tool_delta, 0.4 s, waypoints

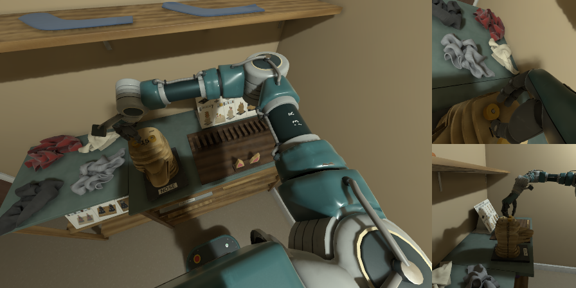R -306 414 333, 0 100 0, -90 0 43, 29, tips 14 24 124, 23 67 125, 6 68 125, -10 42 56, -22 41 51. Base. Head -20 53. Camera 711, 0 80 60, 100 0 0

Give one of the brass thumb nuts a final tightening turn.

R490493500500500473505t500499500i500504500m501503500r500499506l500498505 B500500500 E500500
